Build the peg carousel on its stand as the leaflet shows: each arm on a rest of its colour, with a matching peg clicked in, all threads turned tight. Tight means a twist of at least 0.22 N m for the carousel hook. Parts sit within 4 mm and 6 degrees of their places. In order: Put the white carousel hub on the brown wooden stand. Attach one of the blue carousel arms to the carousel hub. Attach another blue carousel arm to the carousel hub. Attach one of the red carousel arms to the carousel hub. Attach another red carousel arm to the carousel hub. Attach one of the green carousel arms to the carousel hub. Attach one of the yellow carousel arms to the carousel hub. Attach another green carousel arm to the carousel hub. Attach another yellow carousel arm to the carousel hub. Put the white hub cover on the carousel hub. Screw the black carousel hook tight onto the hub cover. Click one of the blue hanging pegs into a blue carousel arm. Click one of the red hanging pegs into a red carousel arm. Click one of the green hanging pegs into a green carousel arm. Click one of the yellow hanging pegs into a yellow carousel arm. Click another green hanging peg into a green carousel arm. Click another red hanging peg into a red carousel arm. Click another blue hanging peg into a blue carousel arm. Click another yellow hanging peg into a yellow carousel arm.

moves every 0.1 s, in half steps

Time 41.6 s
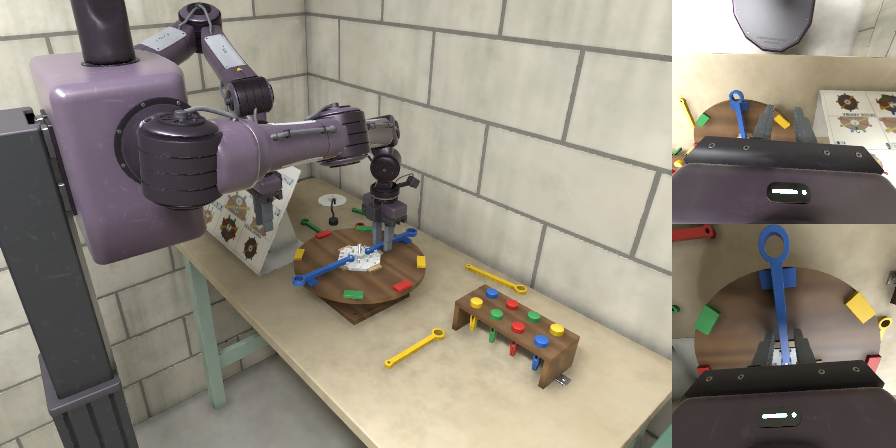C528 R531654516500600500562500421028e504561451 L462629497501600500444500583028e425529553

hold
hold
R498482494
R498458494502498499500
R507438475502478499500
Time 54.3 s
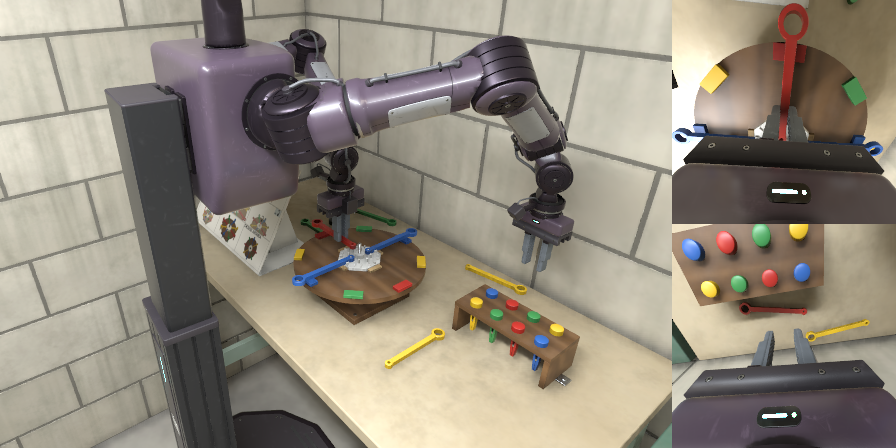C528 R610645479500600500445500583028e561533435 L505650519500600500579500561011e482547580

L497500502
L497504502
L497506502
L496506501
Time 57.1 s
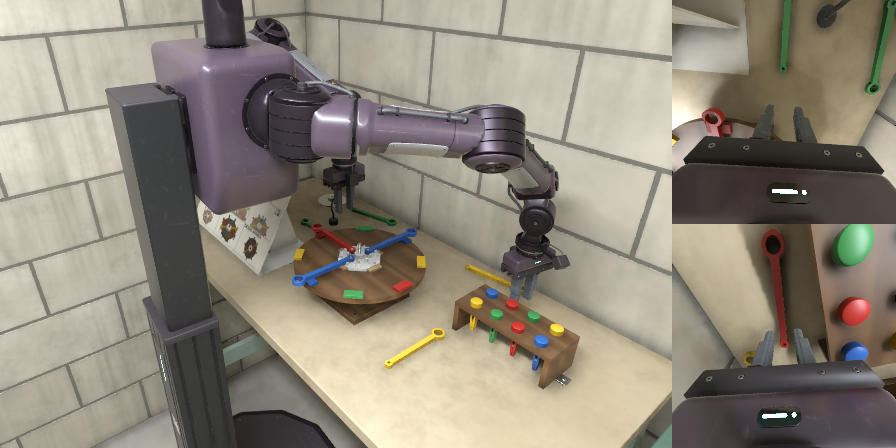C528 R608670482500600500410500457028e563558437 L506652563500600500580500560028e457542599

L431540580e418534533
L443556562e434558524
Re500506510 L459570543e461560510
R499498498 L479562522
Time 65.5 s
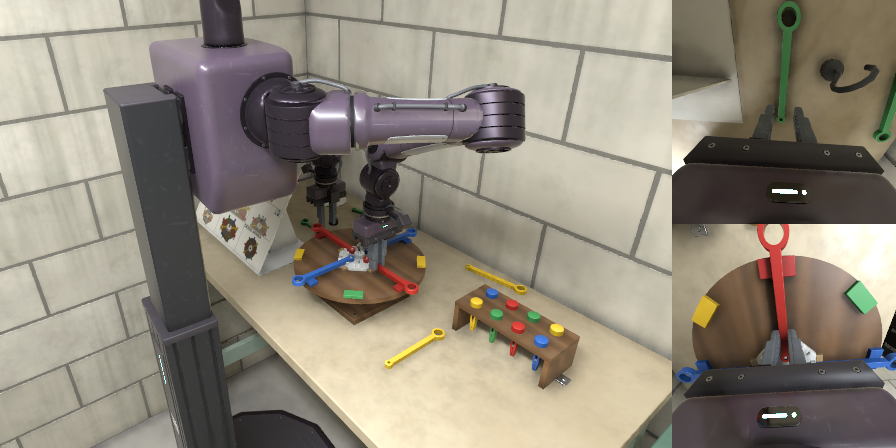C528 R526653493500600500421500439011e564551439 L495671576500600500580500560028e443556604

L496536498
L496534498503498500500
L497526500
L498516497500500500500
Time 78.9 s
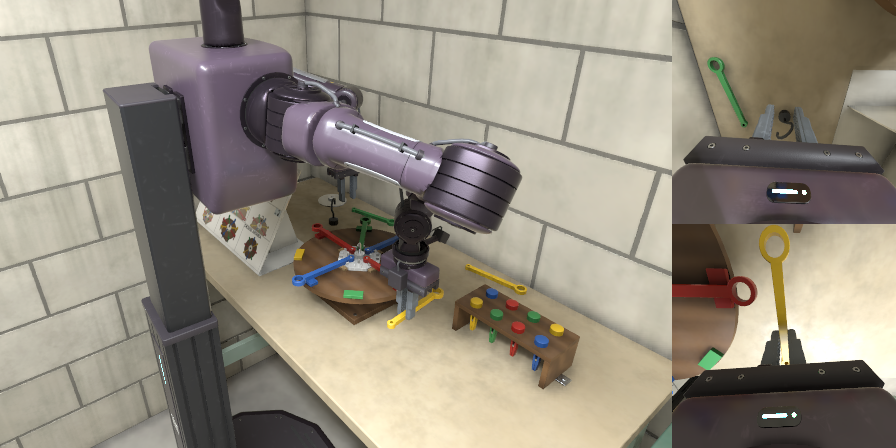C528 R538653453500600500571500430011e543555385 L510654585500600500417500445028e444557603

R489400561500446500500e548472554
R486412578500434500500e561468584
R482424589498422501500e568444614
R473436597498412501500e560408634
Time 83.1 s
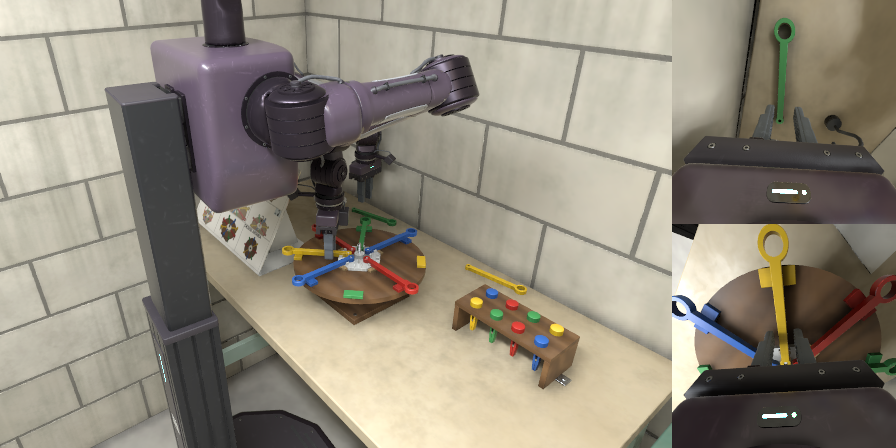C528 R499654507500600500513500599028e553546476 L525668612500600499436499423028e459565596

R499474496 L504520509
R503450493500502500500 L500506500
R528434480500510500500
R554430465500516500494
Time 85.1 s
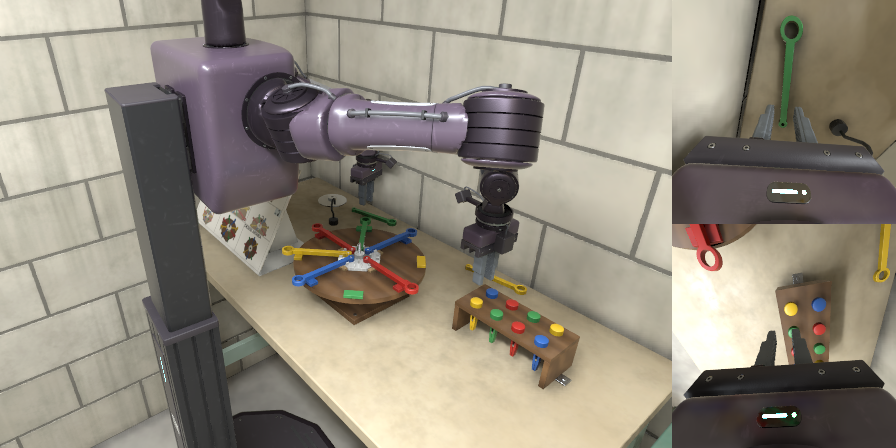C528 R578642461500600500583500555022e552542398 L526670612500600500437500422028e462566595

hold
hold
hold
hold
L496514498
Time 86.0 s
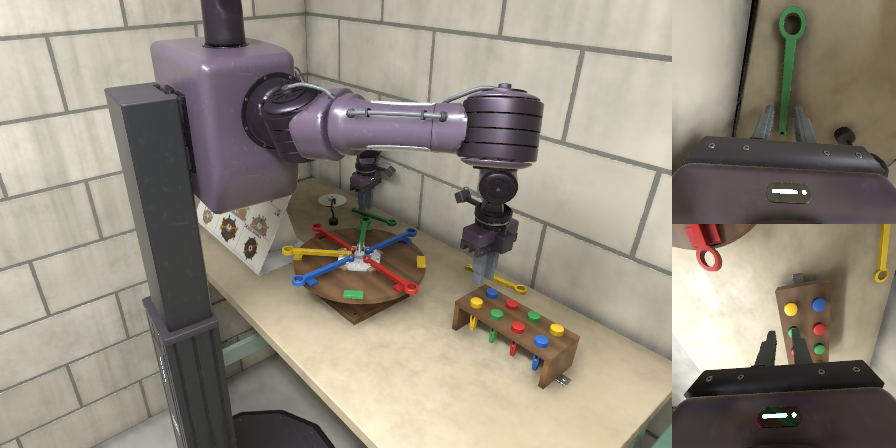C528 R578642461500600500583500555022e552542398 L526678612500600500438500422028e464570592

L497516500
L496506498
hold
hold
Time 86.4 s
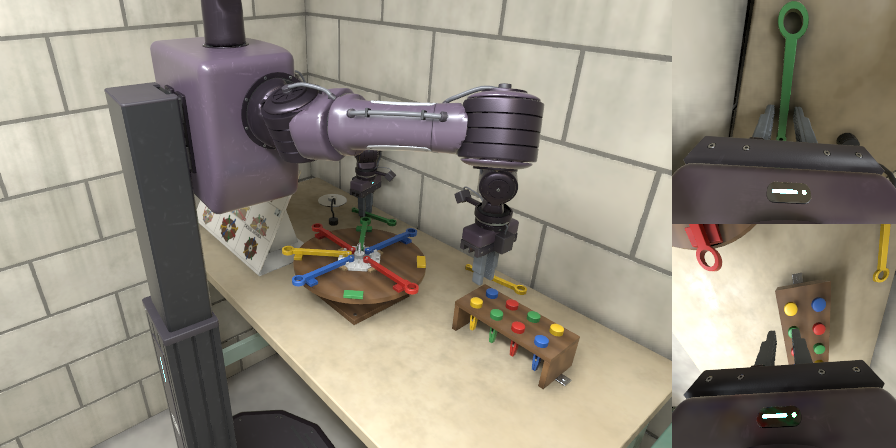C528 R578642461500600500583500555022e552542398 L526680612500600500438500422028e465572591

L497496500500500500472
hold
L497498500
hold
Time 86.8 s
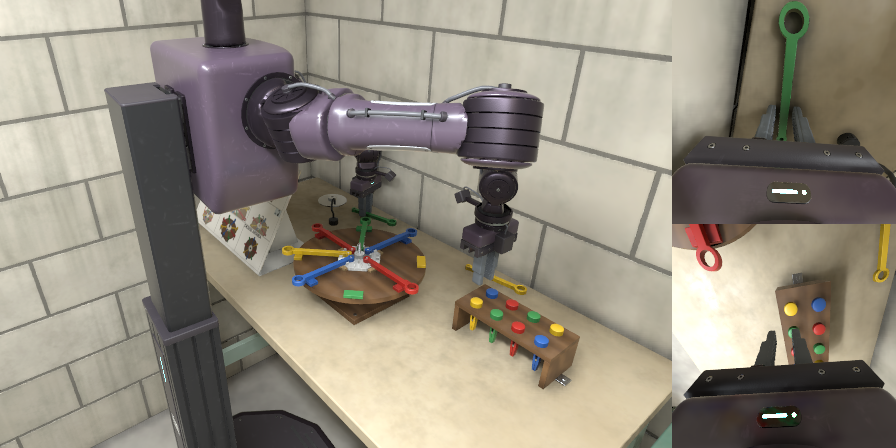C528 R578642461500600500583500555022e552542398 L526681612500600500438500422017e465572591

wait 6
L496496498
hold
hold
hold
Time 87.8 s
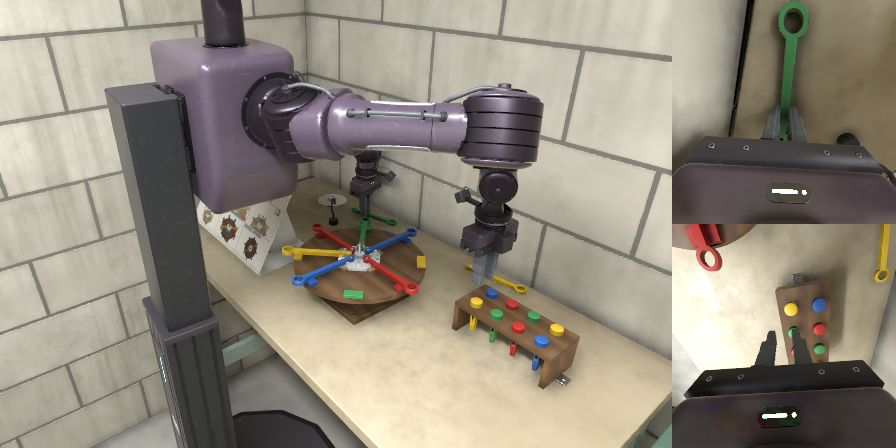C528 R578642461500600500583500555022e552542398 L526681612500600500438500422011e465572591

L496470498
L494442492500502500500
L494416475500506500500
L493404451500512500500
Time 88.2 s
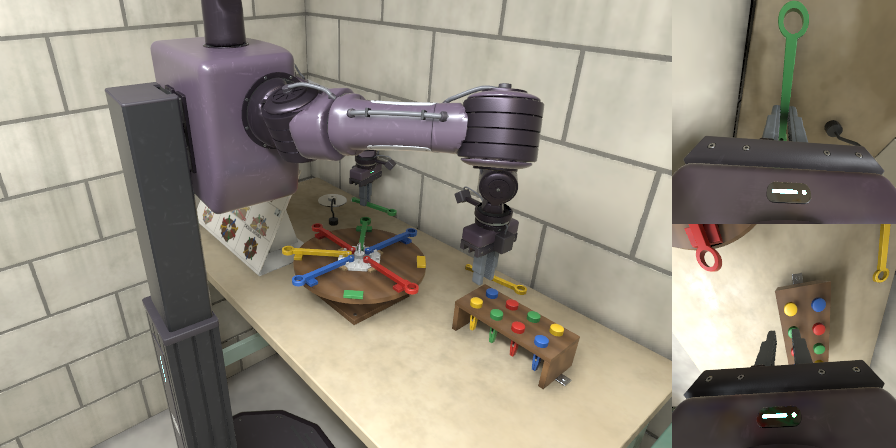C528 R578642461500600500583500555022e552542398 L525667608500600501435501424011e460566596

L492408425500518500500
L488422403498522501500e486462512
L487440387498526501500e501470504
L487456380498528501500e515480497
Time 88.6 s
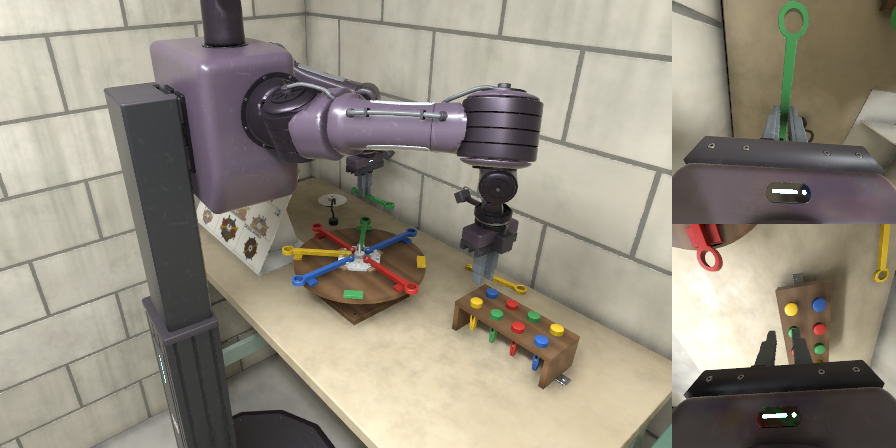C528 R578642461500600500583500555022e552542398 L523652587500600501423501436011e455557600

L489468376498528501500e529478489
L488472374498528501500e540474484
L486474373500530500500e548466478
Re502498503 L485474374500530500500e554470472
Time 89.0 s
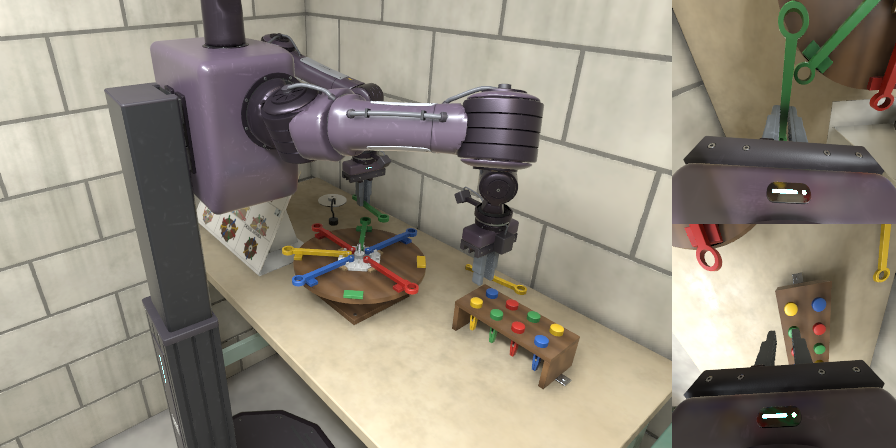C528 R578642461500600500583500555022e552542398 L521646559500600501411501455011e462551597

L486472375498530501500e560466463
L486474375498530501500e564474455
L488474374500528500500e569466445
L486476375500528500500e571468433
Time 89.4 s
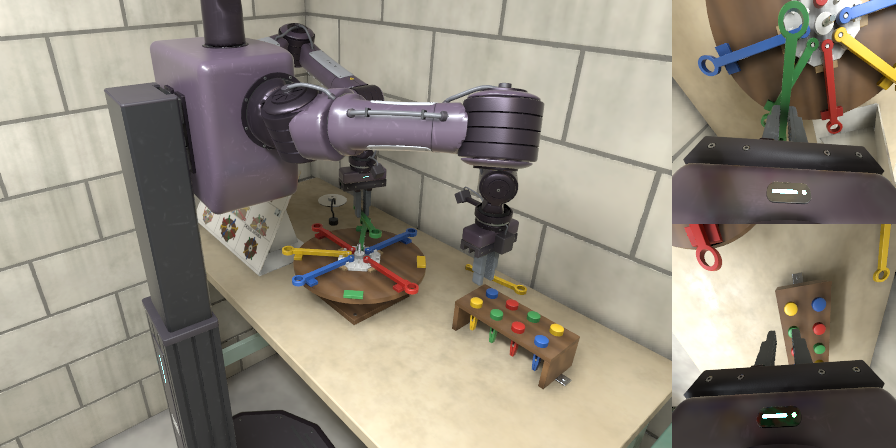C528 R578642461500600500583500555022e552542398 L518641532500600501403500476011e475544587

L486474375498530501500e565472430
L486474375497530500500e562468418
L484482377500530500500e561478409
L485494378500530500500e555498408
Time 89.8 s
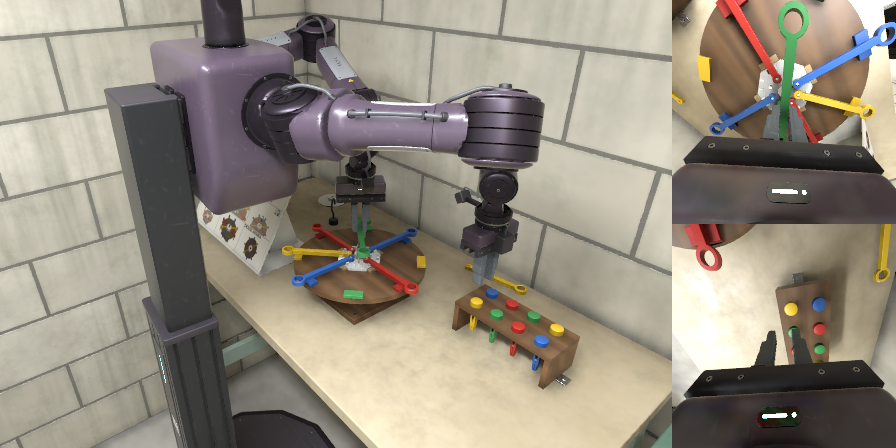C528 R578642461500600500583500555022e552542398 L516637504500600501400500499011e490538569

L487516387497526500500
L489536405497522500500
L493544441500514500500
L496542476e513538476
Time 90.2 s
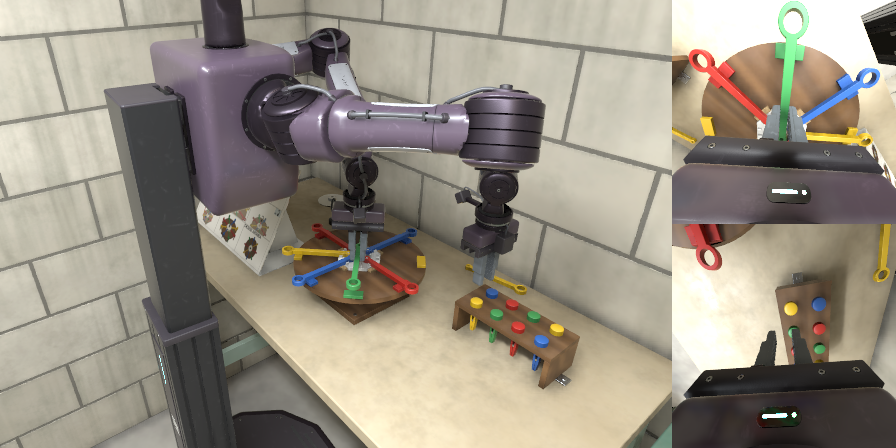C528 R578642461500600500583500555022e553542399 L514646487499600501401499512011e498543551

L497530495499502498500
L496518501
L496508501
L496502501
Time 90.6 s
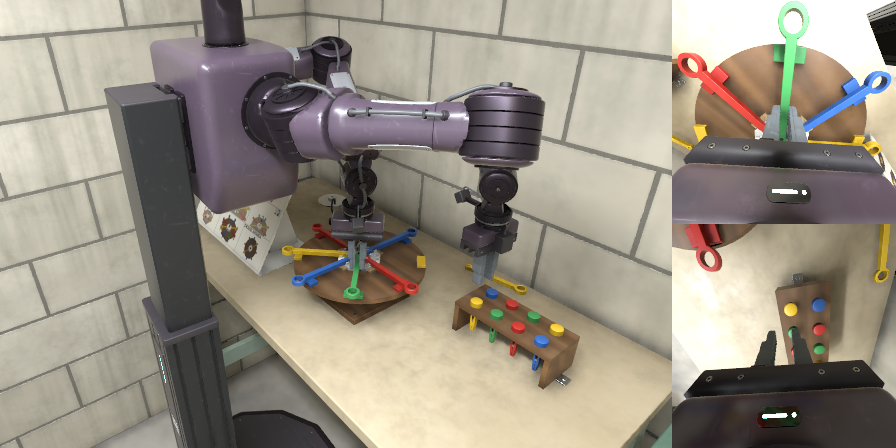C528 R578642461500600500583500555022e553541399 L514650487500600500401500513011e499547550

L497500500
L498500501
hold
hold
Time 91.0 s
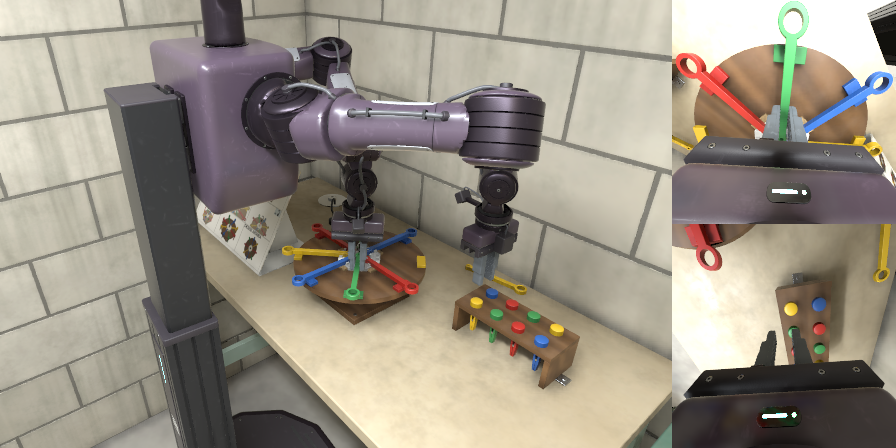C528 R578642461500600500583500555022e553541399 L514650487500600500401500513011e499548550

hold
hold
L496498501500498500500
L495502503
L497504502
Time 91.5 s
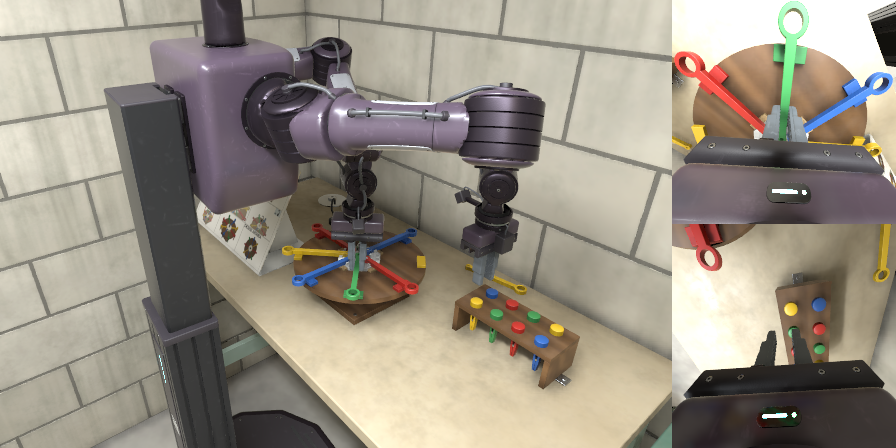C528 R578642461500600500583500555022e553541399 L514651487500600500401499512011e499548551

L498506501499500498500
L497510500
L496512501
L496508501
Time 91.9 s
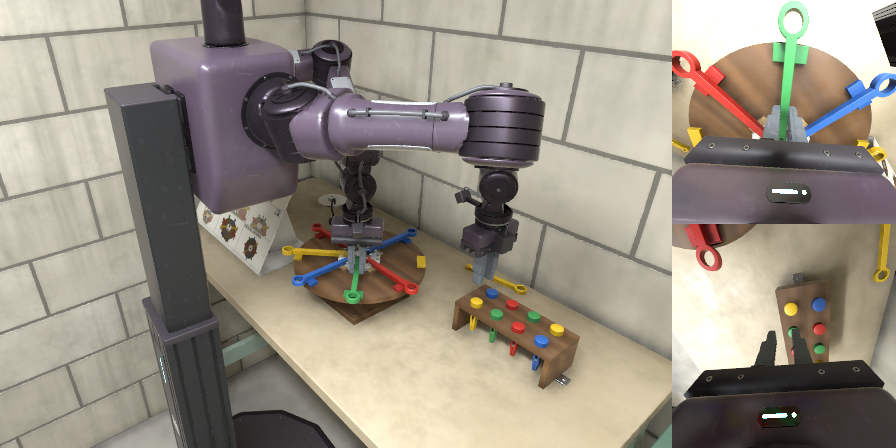C528 R578642461500600500583500555022e553541399 L514653487500600500401500512011e499550551

hold
hold
R501502516502520499500 L498498501500500500517
R509508533502542499500
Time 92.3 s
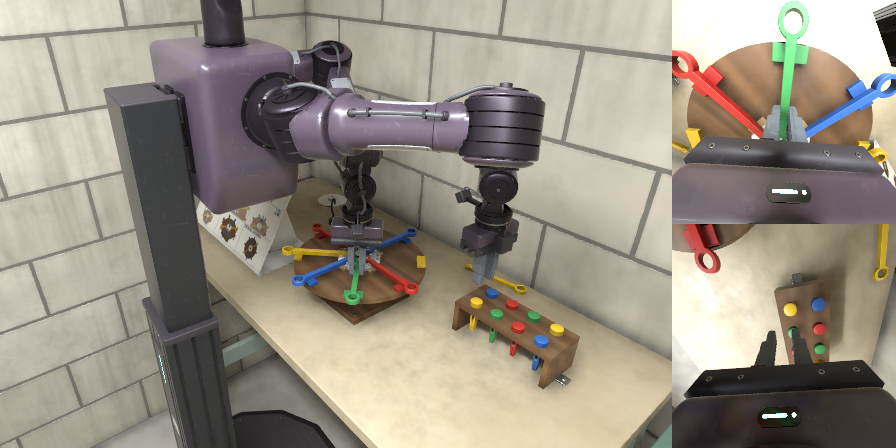C528 R578642462500600500586500550022e553542400 L514654487500600500401500512011e499550551

R516514550502564499500
R520518564504584499500
R521522571506596498500e526514562
R521524576506602498500e525518568
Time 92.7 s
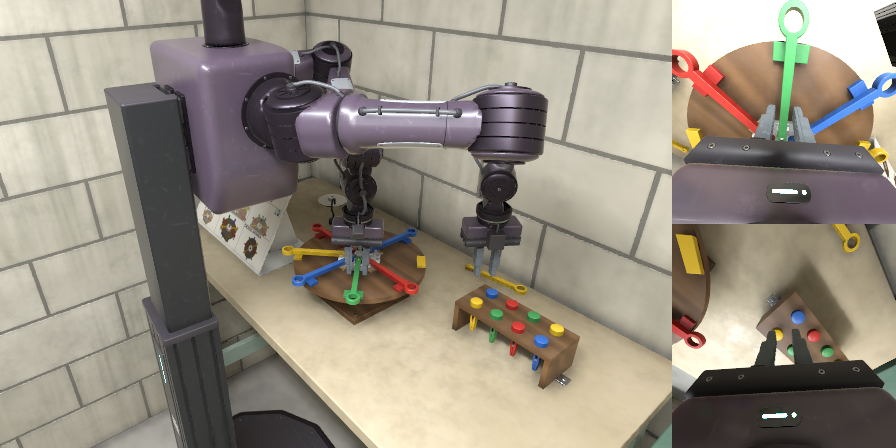C528 R583647475502600502600499493022e559544411 L514654487500600500401500512028e499550551

R522524577506604498500e523526574
R522524577507604500500e518532571 L494494499
R525524578508604501500e515540570 L496472501
R525524578510604500500e509540569 L497448510
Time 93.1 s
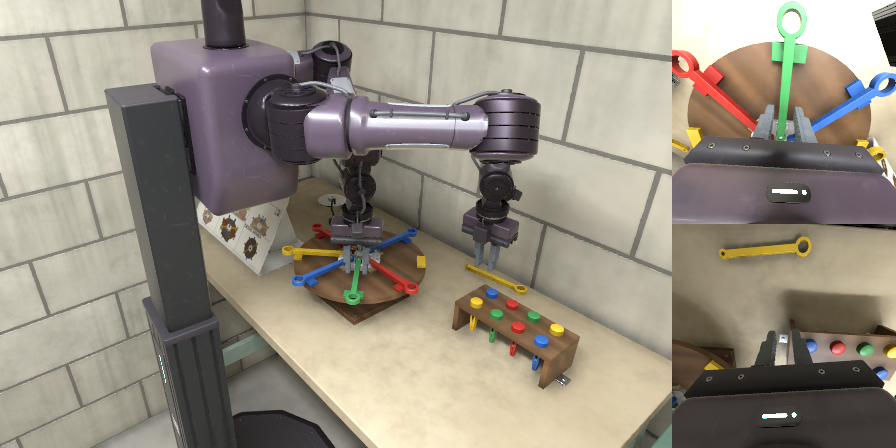C528 R589653492504600505565501424022e563551426 L514652487500600500401500512028e498549551

R524524576510604500500e504540568 L492434537
R523524574511602502500 L485434569
R518520568510588503500e493556556 L483454583
R515518556508572501500e489562547 L483480583
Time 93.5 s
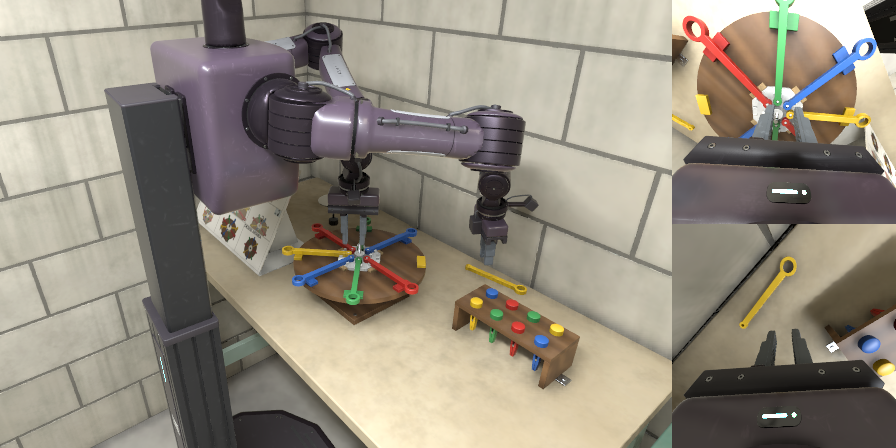C528 R594659508507599508497508400022e563561440 L512639500500600500401500512028e493540564

R514516548508564501500e483570541 L484492578500500500524
R514516541508558501500e475582542 L486496574
R511516536507552503500e467588543 L484502572
R510516535507550503500e462578546 L486504574
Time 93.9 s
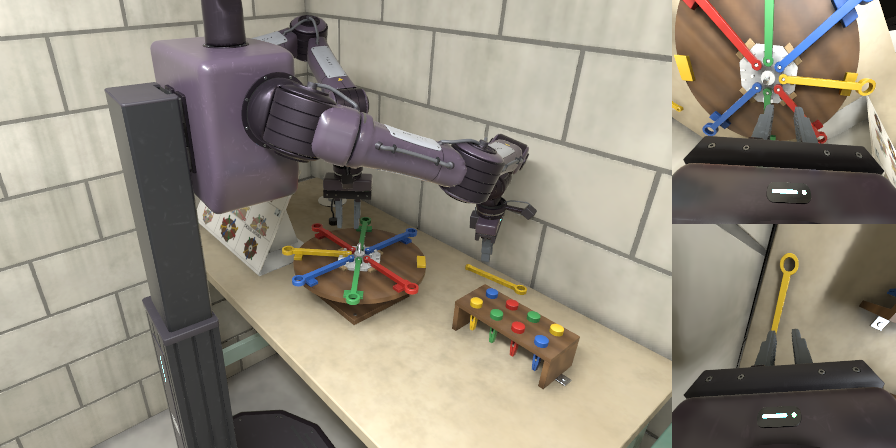C528 R598663518509599509453512412022e558577448 L509639516501600500401501512036e483538578

R507520531507546503500e463560548 L484506585
R506524525504536502500e471534542 L479510605
R503520518503522500500e481516533 L475512620
R500508510 L476512627
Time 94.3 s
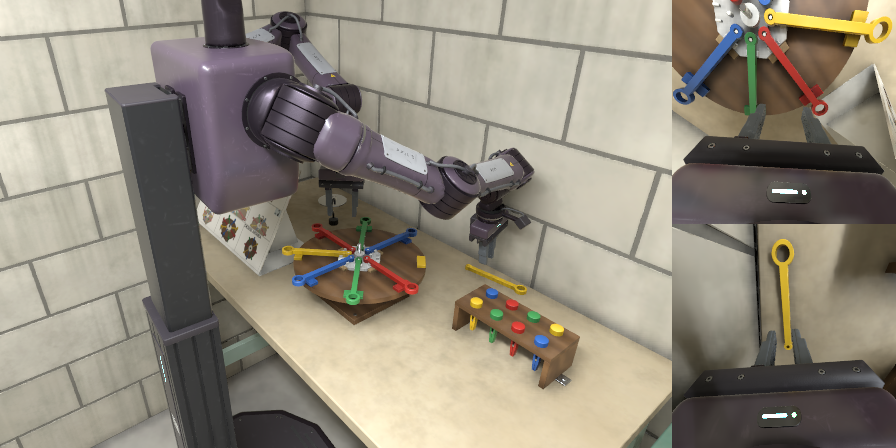C528 R600669524509599510431513429022e552587456 L505642539500600500401500512052e467537592

R497500502 L475512625
L477512624
L479512623e415516533
L479514623e421524526
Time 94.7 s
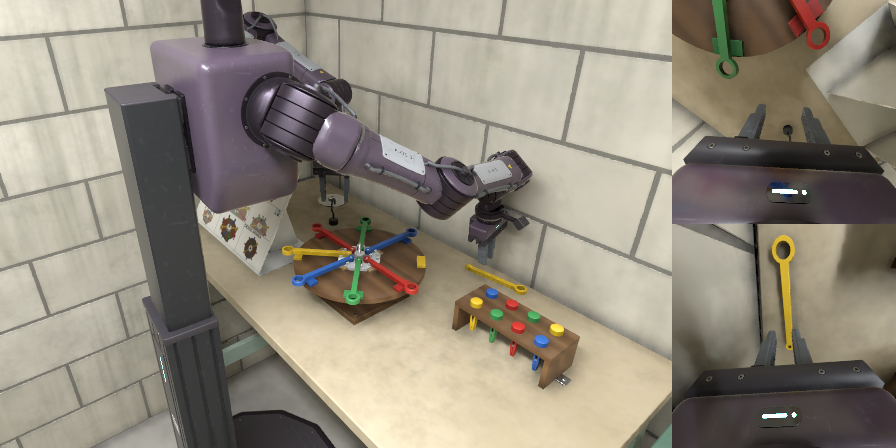C528 R600670524509599510431514429022e551587456 L501645566501600499401501512052e446539602

L475514625e428532519
L475514625e436524513
L477516621
L482516613
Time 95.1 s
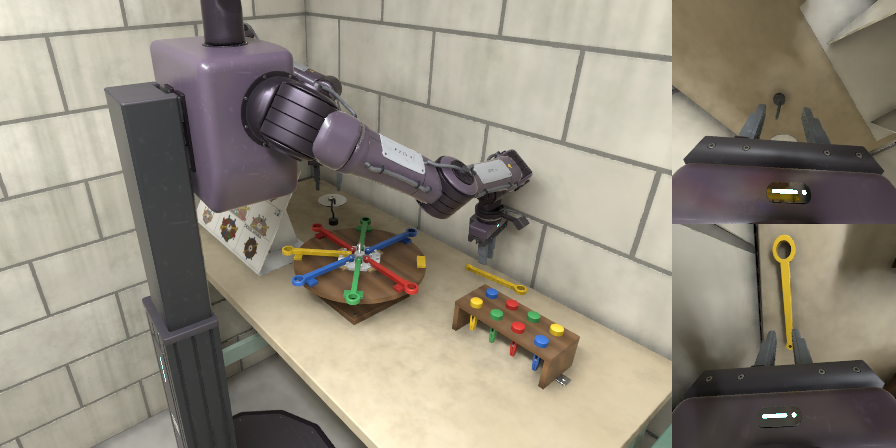C528 R600670524509599510431514429022e551587456 L496649594500600499401500512052e431544605

L484518592
L489520564
L494516536e501518502
L498506514e507516500
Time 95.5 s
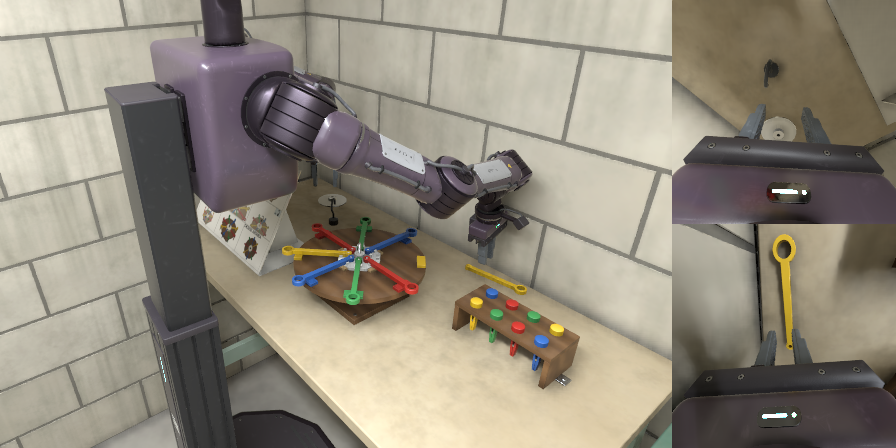C528 R600670524509599510431514429022e551587456 L494654610500600499401500512052e429547606

L497498500e507506500
Le507502500
hold
hold
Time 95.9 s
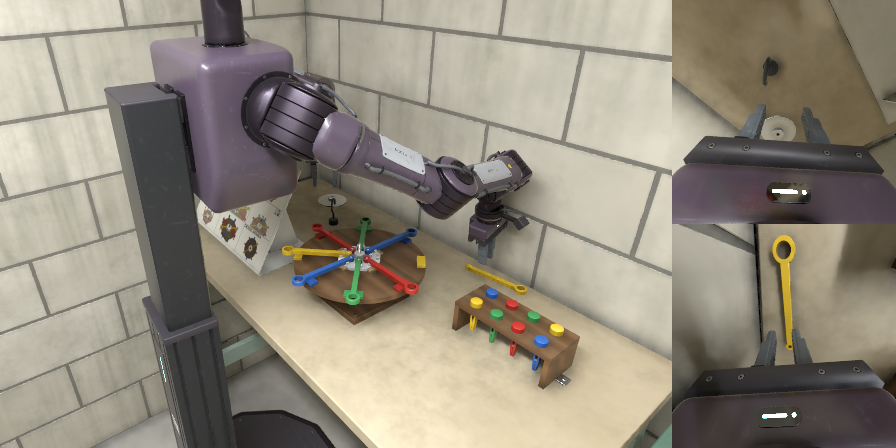C528 R600670524509599510431514429022e551587456 L493654610500600500401500512052e428547606

hold
R497496495 L502496496
hold
hold
hold
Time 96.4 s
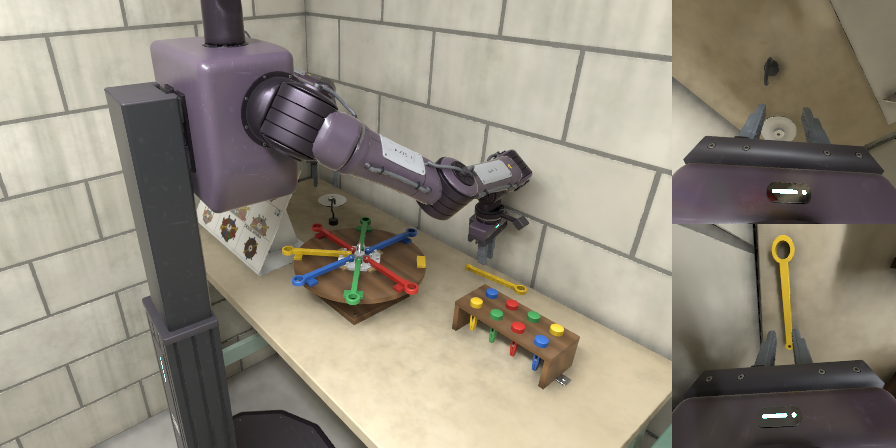C528 R599670524509599510431514429022e551587455 L494654610500600500401500512052e428547606

R498512494500502500500e492510510
R498528494e485520510
R497536492e484520511
R497534492e485516510 L500496497
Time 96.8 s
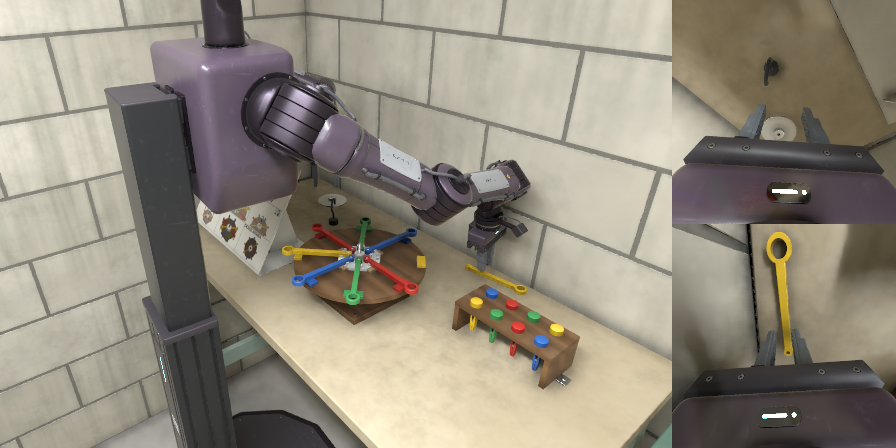C528 R600675523509599510430514430022e549591456 L494654610500600500401500512052e428548606

R498526494e486512512
R498516497
hold
hold
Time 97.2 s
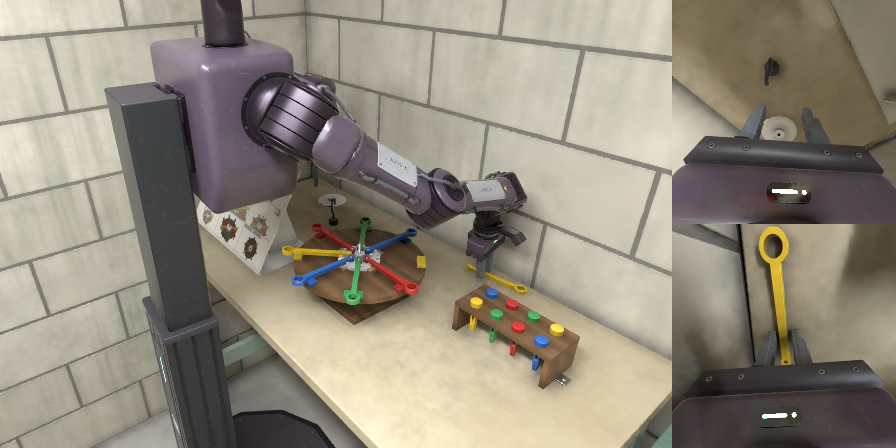C528 R599680523509599510430514430022e547593457 L494654610500600500401500512052e429548606

hold
R499498496500500500478
hold
hold
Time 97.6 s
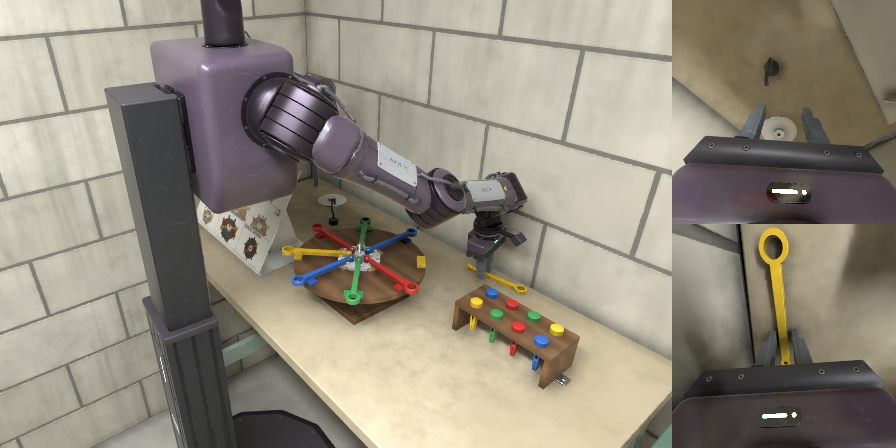C528 R600680523509599510430514430022e547593457 L494654610500600500401500512052e429548606

R496496498
hold
hold
hold
hold
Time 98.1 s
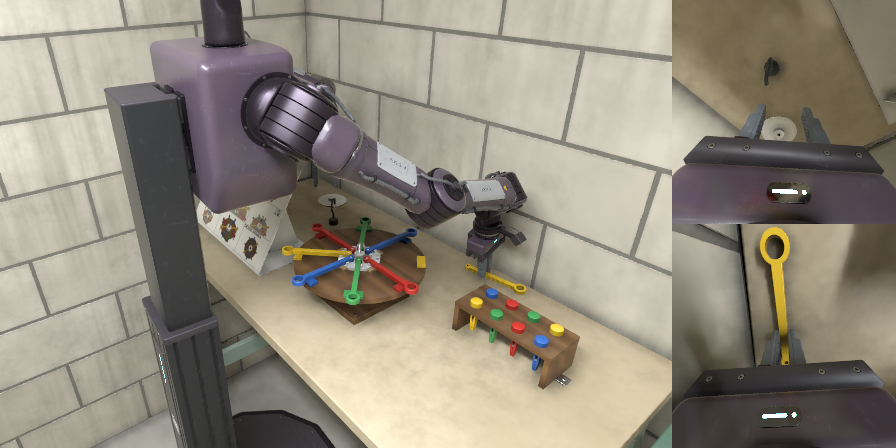C528 R599680523509599510430514430011e547593457 L494654610500600500401500512052e429548606

R496476491499492498500e497508492
R493452480498476497500e500510476
R491438460494446495500
R484436443490416492500
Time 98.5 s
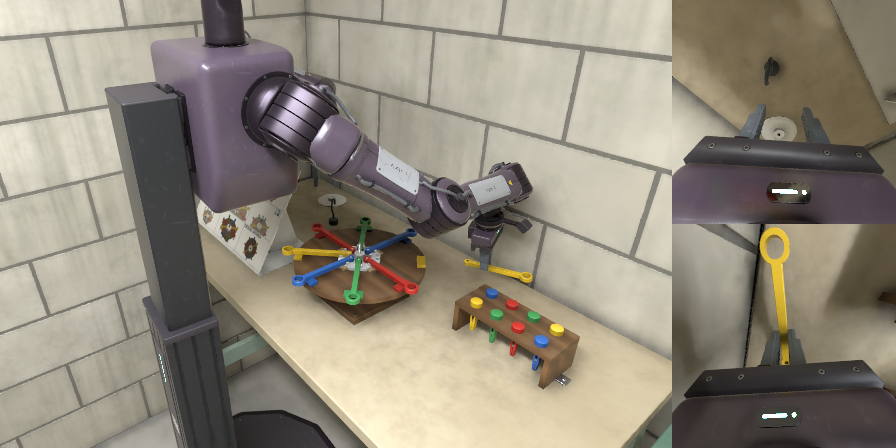C528 R598670518510599510455513412011e548595450 L494654610500600500401500512052e429547606

R481442431490398492500e526480436
R481450428488390494500e529466431
R481454428487388492500e537440428
R479456429487388492500e540416425
